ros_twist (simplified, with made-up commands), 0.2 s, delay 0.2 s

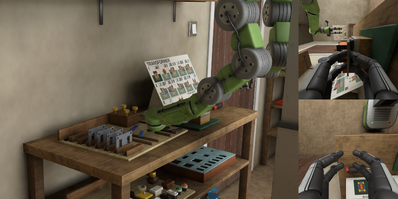R 333 -497 135, 0 0 -100, 0 100 0, 22, tips 18 -19 146, 18 19 147, -18 19 147, -18 -19 146. L 413 -75 76, 1 -100 -4, 1 4 -100, 0, tips 18 6 145, 18 -8 146, -18 -7 146, -18 7 146. Base. Camera -526 1487 536, 58 -78 -22, -80 -60 2

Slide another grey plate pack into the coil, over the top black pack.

right_twist: {linear: {x: 0.000, y: 0.000, z: 0.000}, angular: {x: 0.00, y: 0.00, z: 0.00}}
right_gripper: {position: 0.022}
right_thumb: {thumb_x: 0.000, thumb_y: 0.000, thumb_z: 0.000}
right_index: {index_x: 0.000, index_y: 0.000, index_z: 0.000}
right_middle: {middle_x: 0.000, middle_y: 0.000, middle_z: 0.000}
right_ring: {ring_x: 0.000, ring_y: 0.000, ring_z: 0.000}
left_twist: {linear: {x: 0.001, y: -0.003, z: -0.003}, angular: {x: 0.00, y: 0.00, z: 0.00}}
left_gripper: {position: 0.000}
left_thumb: {thumb_x: 0.000, thumb_y: 0.000, thumb_z: 0.000}
left_index: {index_x: 0.000, index_y: 0.000, index_z: 0.000}
left_middle: {middle_x: 0.000, middle_y: 0.000, middle_z: 0.000}
left_ring: {ring_x: 0.000, ring_y: 0.000, ring_z: 0.000}
cmd_vel: {linear: {x: 0.000, y: 0.000}, angular: {z: 0.00}}
